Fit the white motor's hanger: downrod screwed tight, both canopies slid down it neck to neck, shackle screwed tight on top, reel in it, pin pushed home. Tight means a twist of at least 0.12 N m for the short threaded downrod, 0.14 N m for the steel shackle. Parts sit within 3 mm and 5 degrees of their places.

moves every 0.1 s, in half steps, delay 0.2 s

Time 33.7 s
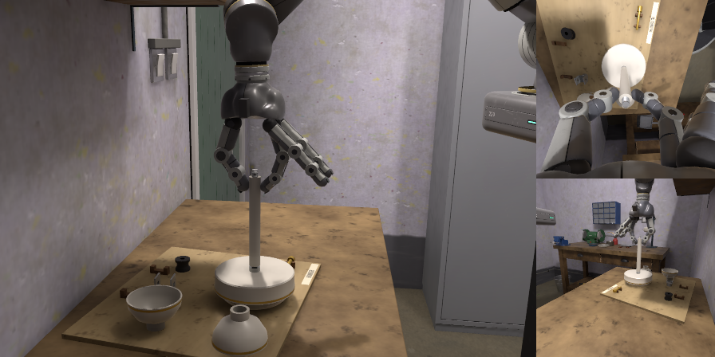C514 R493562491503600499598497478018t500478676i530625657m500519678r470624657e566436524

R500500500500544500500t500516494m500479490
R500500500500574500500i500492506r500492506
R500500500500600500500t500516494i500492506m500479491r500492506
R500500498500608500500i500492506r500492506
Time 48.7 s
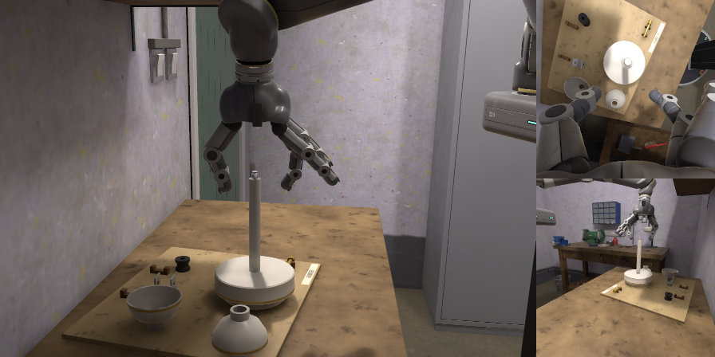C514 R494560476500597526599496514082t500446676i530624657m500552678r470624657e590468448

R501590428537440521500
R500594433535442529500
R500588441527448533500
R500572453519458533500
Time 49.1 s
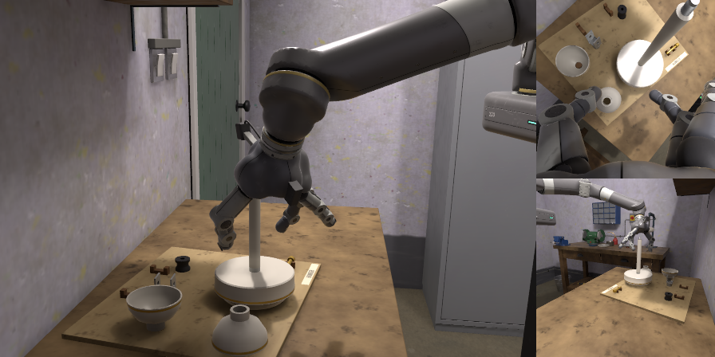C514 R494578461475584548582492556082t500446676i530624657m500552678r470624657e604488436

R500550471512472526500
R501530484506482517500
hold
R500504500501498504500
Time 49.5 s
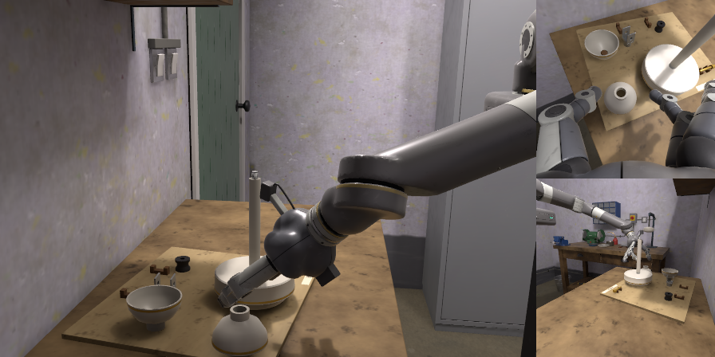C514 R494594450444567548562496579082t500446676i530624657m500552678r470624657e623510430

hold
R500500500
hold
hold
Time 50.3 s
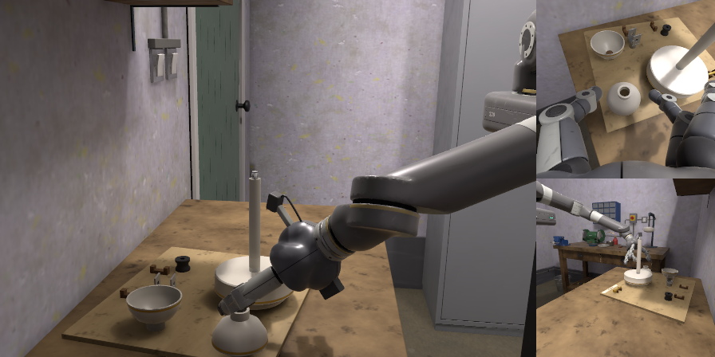C514 R493597449439564546559497581075t500450676i530624657m500548678r470624657e626514430

R490530508t500512500m500488500
R491528508t500512500m500488500
R493522508t500513500m500488500
R495514503t500513500m500488500
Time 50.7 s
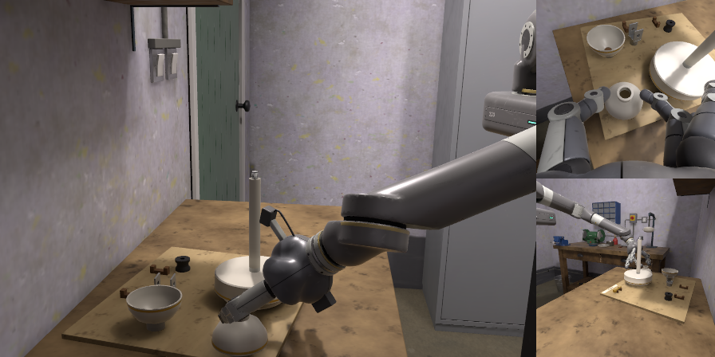C514 R491603451439564547559497581046t500464676i530624657m500533678r470624657e623518431

Rt500504499i500499501m500494499r500499501
R500502502t500508497i500494505m500488496r500494505
Rt500512495i500493506m500481492r500493506
Rt500513495i500492506m500481492r500492506
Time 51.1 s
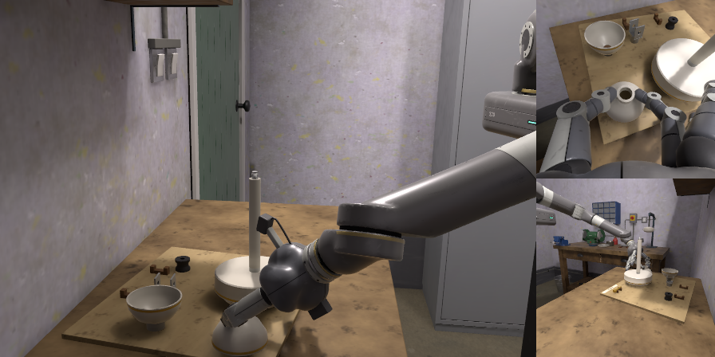C514 R490605452439564546559498581028t500473676i530624658m500524678r470624658e621521432

Rt500514496i500492506m500480493r500492506
R500500500i500492506r500492506
Ri500492505r500492505
Ri500492505r500492505
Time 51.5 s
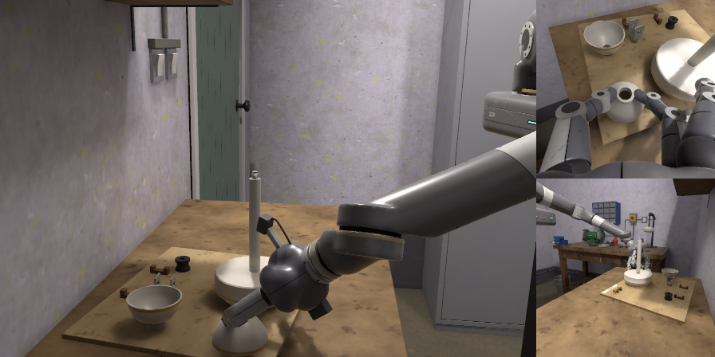C514 R490606452439564546559498581026t500474676i530614665m500523677r470614665e621521432

R500498500i500492505r500492505
R500490502i500492505r500492505
R500474502i500492504r500492504
R500450500498496498500
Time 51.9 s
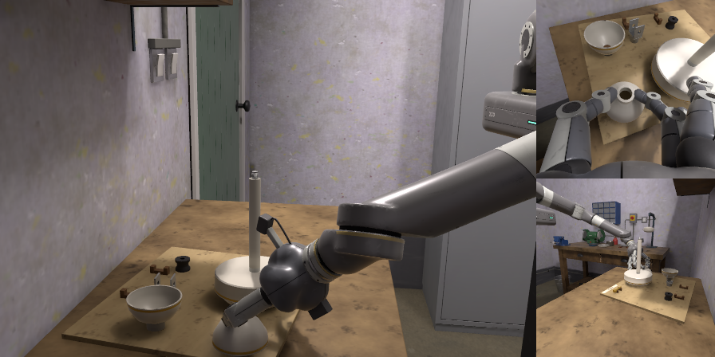C514 R490605452439564546559497581026t500474676i530604672m500523678r470604672e621520432

R502430500497492497500i500496502r500496502
R508420500495484497500i500497501r500497501
R511418502495476497500
R513422505495474497500e516382501
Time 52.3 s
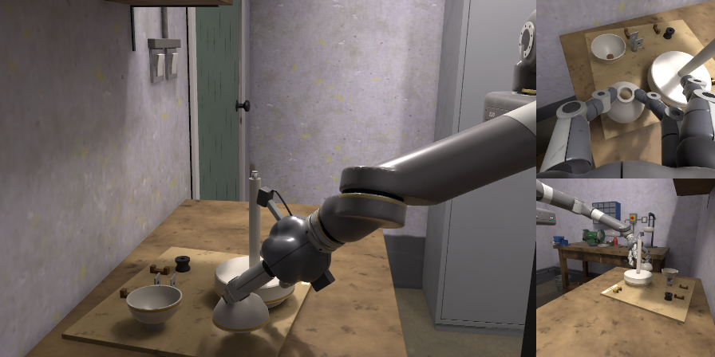C514 R490593452438566542555498584026t500475676i530597675m500523678r470597675e623511430

R513428505495476497500
R512428508498476498500
R512426510500476500500
R514424516500476500500
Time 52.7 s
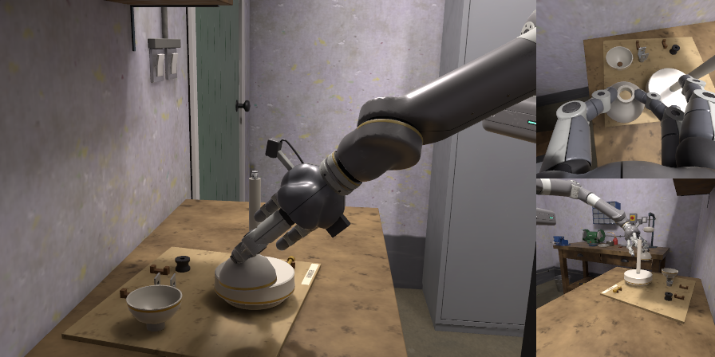C514 R493577452432568527537500593026t500475676i530595676m500523678r470595676e626484430

R515424521498476502500
R512426530498478502500
R512430538500478502500
R509434543501476504500e473390594
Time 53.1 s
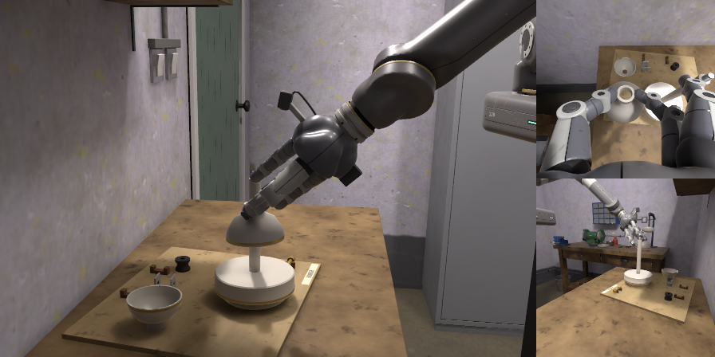C514 R496560456427568513519501598026t500475676i530595676m500523678r470595676e624455441

R501438555501476506500e467400605
R496440566501476506500e459408617
R491452573501476506500e456424620
R489466576501478504500e456442611
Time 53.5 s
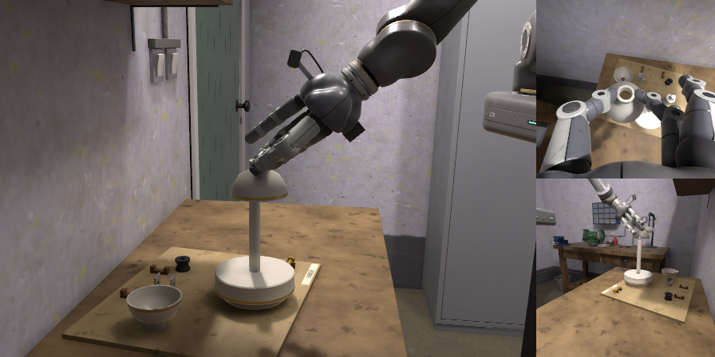C514 R497545466424565501500500600026t500475676i530595676m500523678r470595676e618430461

R492482569500482502500e460462592
R495496562502486500500e464476573
R496508556502488498500e467488558
R497514552501490496500e469496547
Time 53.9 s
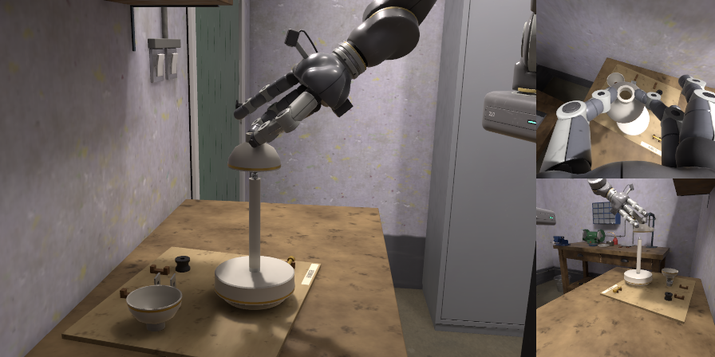C514 R495539482423562489485498599026t500475676i530595676m500523678r470595676e609417485

R498514539501494496500
R501510524500496498500
R502506510500498498500
hold
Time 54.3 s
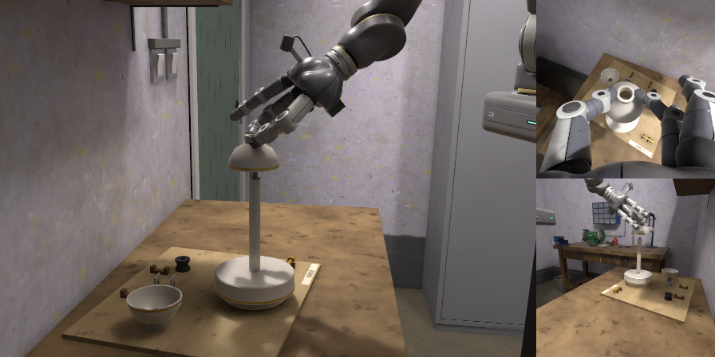C514 R495541491425564485478497598026t500475676i530595676m500523678r470595676e603415495

hold
R500510500
R500522500
R500536500500500502500
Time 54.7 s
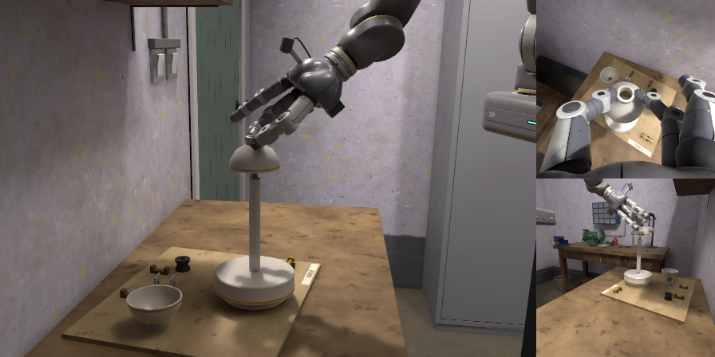C514 R495542492425565484478498597026t500475676i530595676m500523678r470595676e601415496

R500544500
R502544500
R502540500
R500534500e478526474
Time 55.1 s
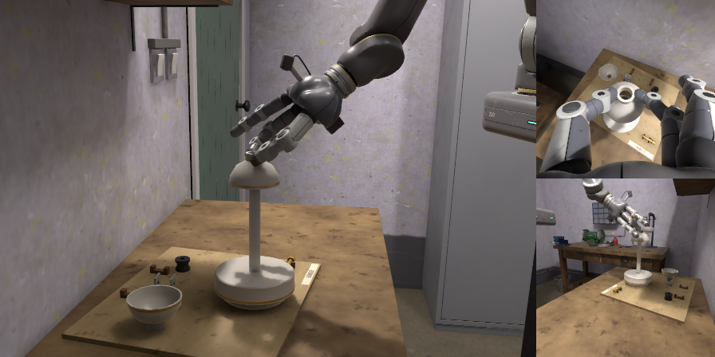C514 R495550492425564485478497597026t500475676i530595676m500523678r470595676e596420492

R500530500e481524476
R502534500
R500542500
R498556500
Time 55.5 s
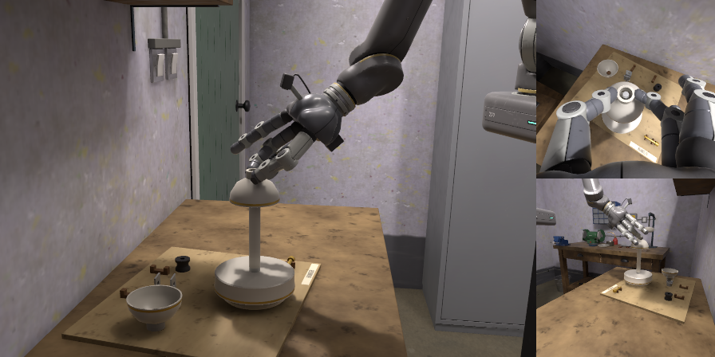C514 R495558492425564485478497597026t500475676i530595676m500523678r470595676e590425486

R500566500
R502570500e458560466
R500570502
R500570500
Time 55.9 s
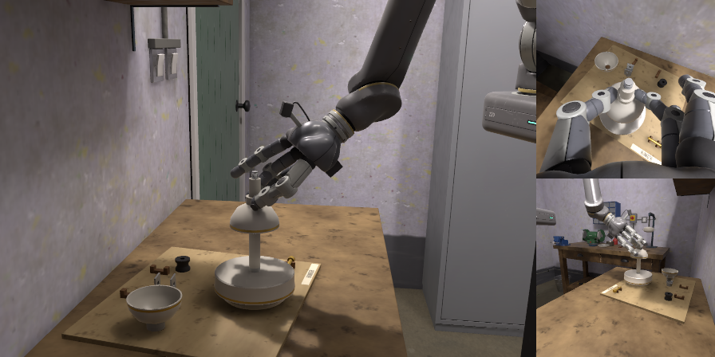C514 R495571492425564485478497597026t500475676i530595676m500523678r470595676e582435482

R502568502
R500556502e474554481
R502542500e482542483
R502526500
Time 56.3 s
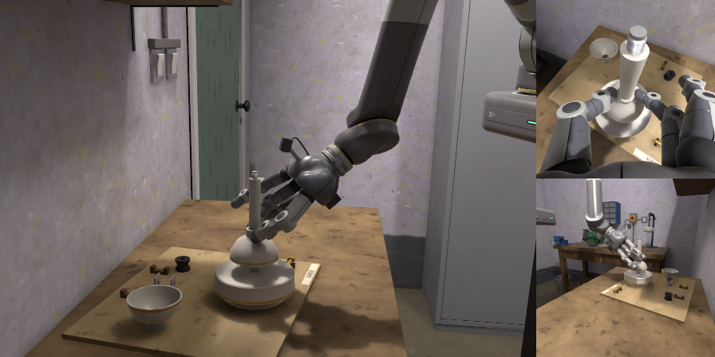C514 R495586492425564485478497597026t500475676i530595676m500523678r470595676e573449476

R500514500
hold
hold
Rt500509497m500484495
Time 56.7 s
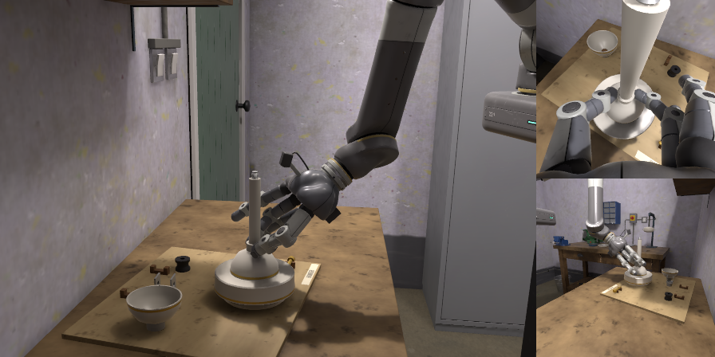C514 R495592492425564484478497597026t500475676i530595676m500523678r470595676e570455474

Rt500503499m500494498
Rt500499500m500501500
Rt500498500m500502500
Rt500497500m500503500
Rt500496500m500504500
Rt500493500i500514493m500506500r500514493
Rt500495500i500517491r500517491
Ri500516490r500516490
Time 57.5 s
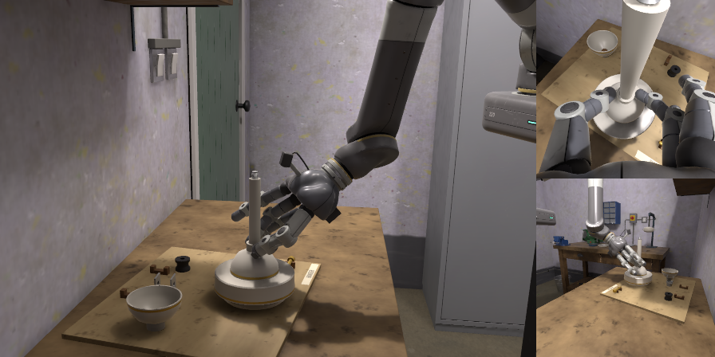C514 R495592492425564485478497597033t500471676i530595676m500527678r470595676e570455474

R502498502t500496500i500516489m500503500r500516489
R509492502t500489500i500513490m500511500r500513491
R515484503t500481500i500509493m500519500r500509493
R509472504500494500500t500475500i500503497m500524500
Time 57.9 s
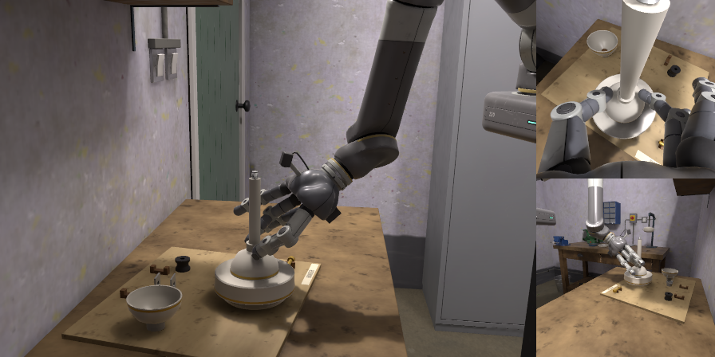C514 R495592492425564485478497597043t500466676i530615665m500532678r470615665e570455474

R495462503500486500500t500472500i500505496m500526500r500503497
R475450497498476500500t500473500m500527500e498460547
R457440489496468499500t500478500i500503497m500524499e496456560
R444434475495460497500t500485500m500515499e499456562
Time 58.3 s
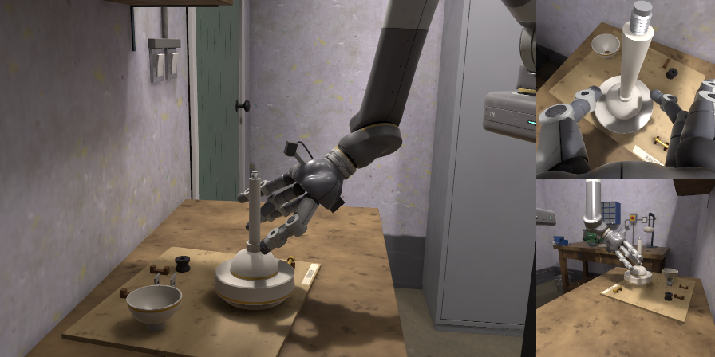C514 R497586492426564481473497596093t500442677i530622659m500558679r470622659e571449478

R437432462497456497500t500490499
R429440464500456498500t500493499r500504496
R422454471502456498500t500495499e475504546
R419476484501458496500t500498500e459530539
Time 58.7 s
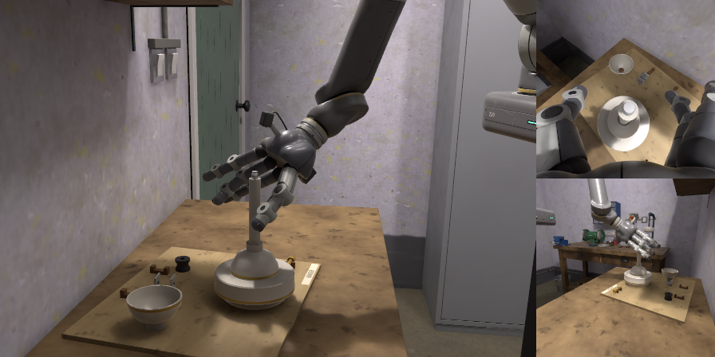C514 R485572486435564460447500585138t500420677i530625657m500581678r470622659e571441490

R422498490499462496500e448550535
R430528488498466500500e439574529
R437552483498468502500
R447578472497474505500
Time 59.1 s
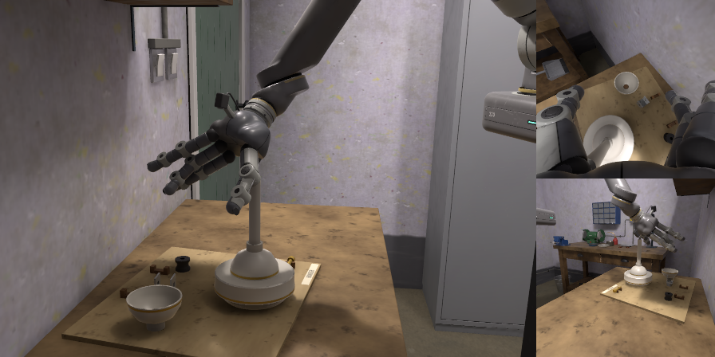C514 R469566481451566442424501565142t500416676i530625657m500581678r470622659e563446499

R456596466495480505500
R470598463493484506500
R481586467495490505500
R489562476497494503500
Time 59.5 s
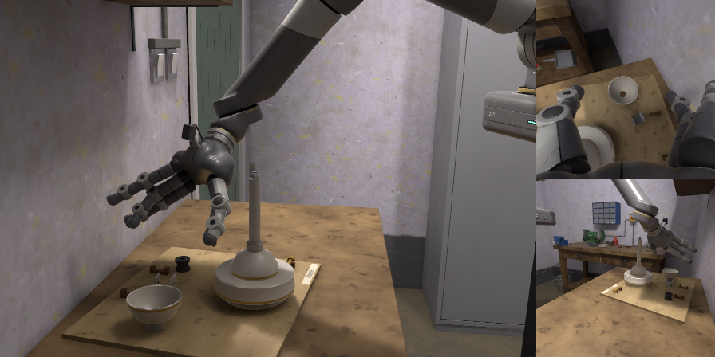C514 R457582476464564432412500547142t500416676i530625656m500581678r470622659e550468504

R494538483497498503500e493544495
R498520492498500502500
hold
hold
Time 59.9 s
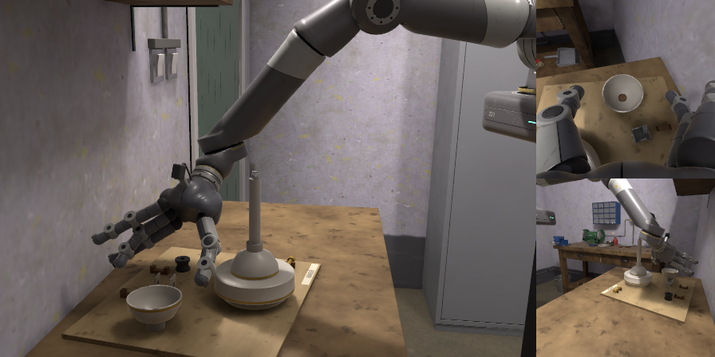C514 R454596470467561428409499541142t500416676i530625656m500581678r470622659e545484505

hold
R497508497t500504500m500497500r500503498
R496516493t500512500m500488500
R496524489m500488500
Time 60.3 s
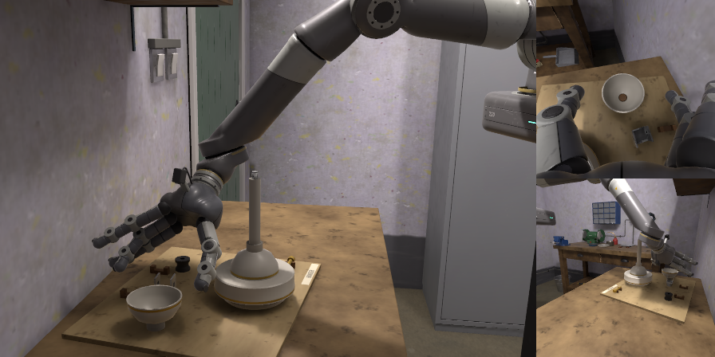C514 R454597470467561428409499541142t500416676i530625656m500581678r470622659e545485505

R495530487t500508499m500488500
R493530487t500505499m500488500
R496528489t500505500m500488500
R496520491t500506500m500488500
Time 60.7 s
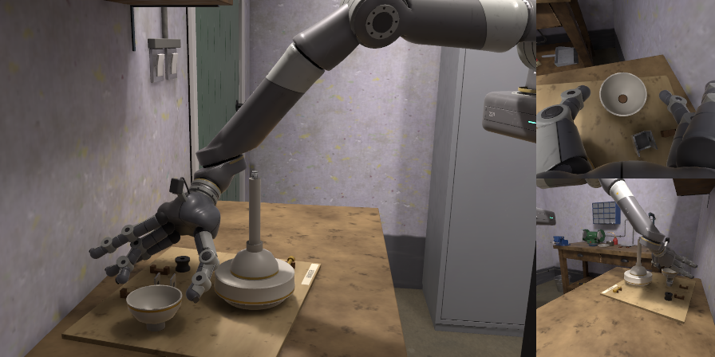C514 R453601468467561428409499541118t500427676i530625656m500569678r470624657e545490505

R496514493t500508500m500488500
Rt500509500m500495500
Rt500510500m500495500
Rt500510500m500496500
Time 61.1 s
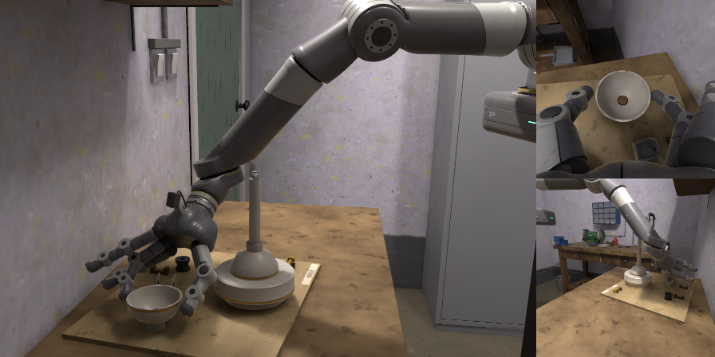C514 R452606465467561428409499541097t500433676i530625657m500554678r470625657e544495505

Rt500509500
Rt500498500m500497500
Rt500501500i500496504m500489499r500496504
Rt500507500i500493506m500482498r500493506
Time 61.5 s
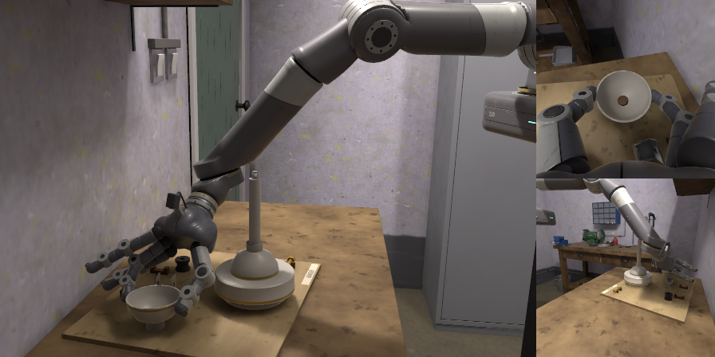C514 R452606465466561428409499541085t500443676i530625657m500550678r470625657e544495504

Rt500511500i500493506m500482498r500493506
Rt500514499i500492506m500481497r500492506
R500490500t500514499i500492506m500481497r500492506
R500480500i500492506r500492506
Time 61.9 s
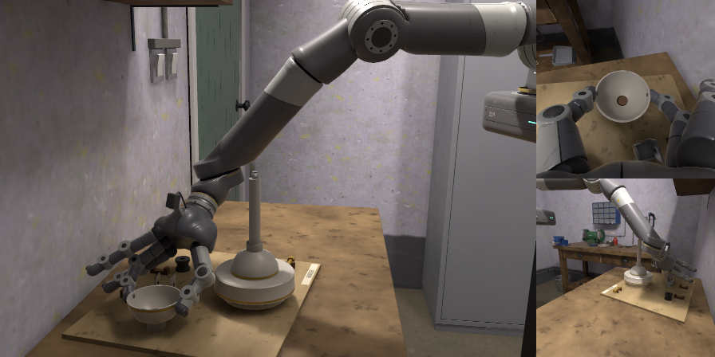C514 R452606465466561428409499541083t500441676i530619662m500547678r470619662e544495504

R502468500i500492505m500480497r500492505
R502458502i500492505r500492505
R503438505500502500500i500492505r500493504
R507420513502506500500i500492505r500493504
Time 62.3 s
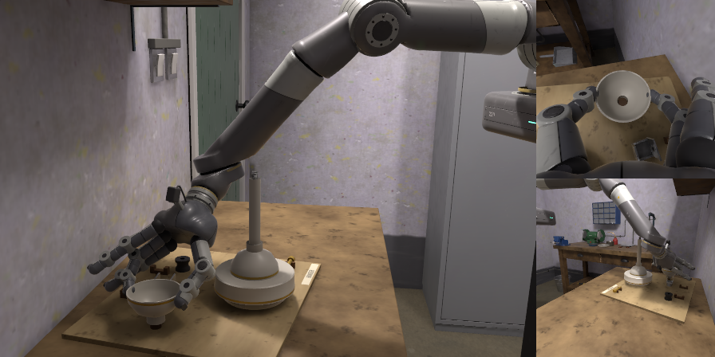C514 R452603465466561428409499542082t500443676i530610669m500547678r470609669e545491504

R512404520504510499500e527402482
R520394526503514497500i500497501r500495502e537392480
R533394530502518498500e548386484
R542400534502522498500i500499500r500497501
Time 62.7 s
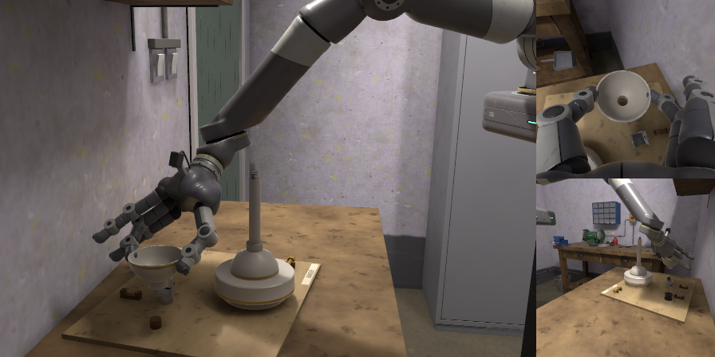C514 R453586468463562431411498546082t500443676i530600674m500548678r470601674e548474502

R555408535500526498500i500497501r500497501
R563414538498528500500
R571420538497530503500i500496501r500498501e579398496
R576424539497530503500e587406496
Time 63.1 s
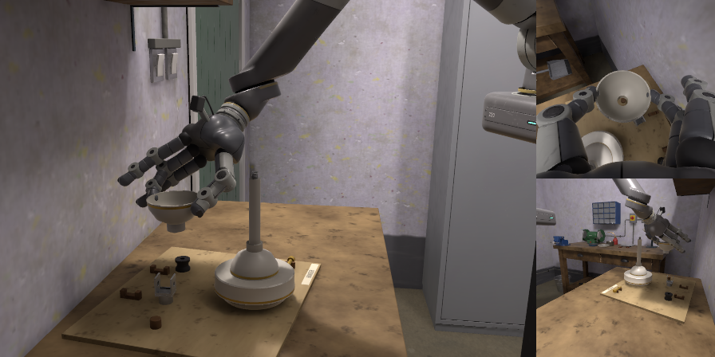C514 R462564476452562438421499561082t500443676i530598675m500548678r470597675e561449499

R582432540498532502500e590414501
R584446541498532502500e591424505
R578468539500526500500e573444507
R564490533502520498500
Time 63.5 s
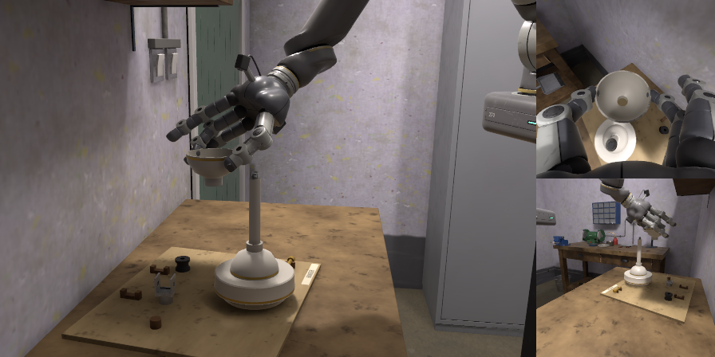C514 R478547485437560451438498578081t500443676i530594676m500547678r470595676e580428499

R544502523501514496500
R528506515499510496500
R514504507
hold
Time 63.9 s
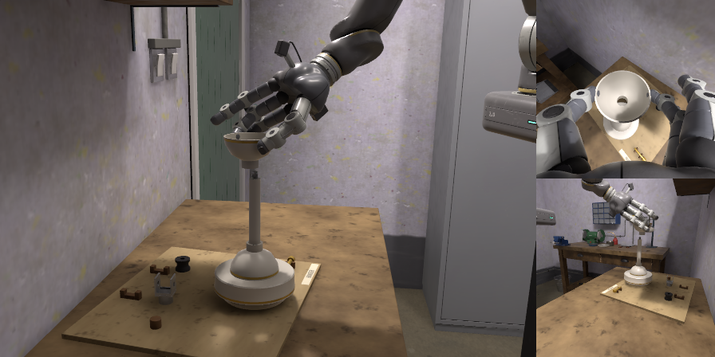C514 R493543492430560462451499587081t500443676i530594676m500547678r470595676e592418501

hold
hold
R498506500502500502500
R498514500
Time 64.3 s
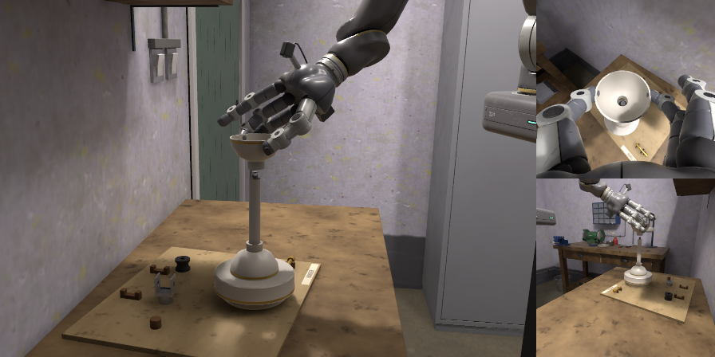C514 R494543493429560463453499588081t500443676i530594676m500547678r470595676e593418501

R498522498502500502500
R498526500502500502500
R500530500
R500534500e473526479
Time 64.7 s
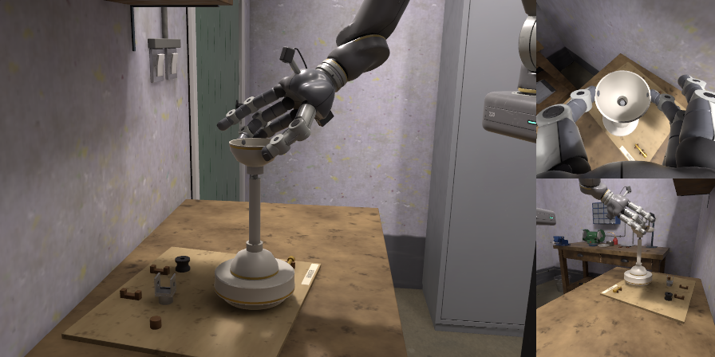C514 R494546493429560464453497588081t500443676i530594676m500547678r470595676e591420499

R500548500
R500560500
R500566500
R500566502e452554477
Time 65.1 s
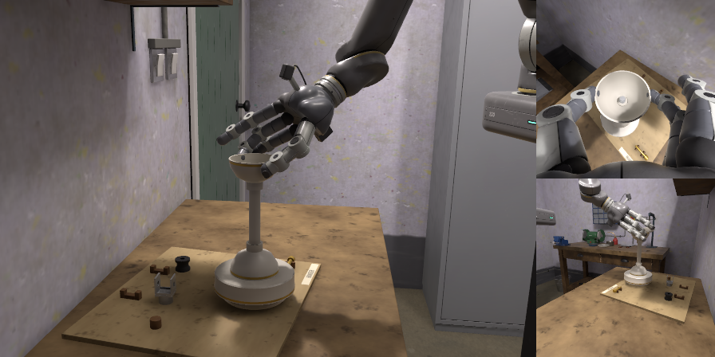C514 R494555493429560464453497588081t500443676i530594676m500547678r470595676e584426495

R502564500e454556477
R502562500e458554484
R500552502
R500538502
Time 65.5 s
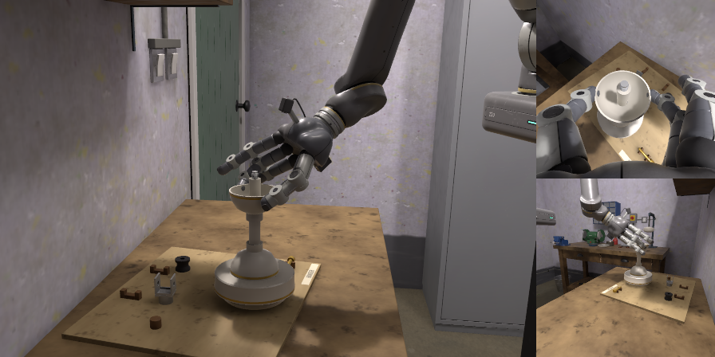C514 R494569493429560464453497588081t500443676i530594676m500547678r470595676e573437491

R500522500
R502512500
hold
hold
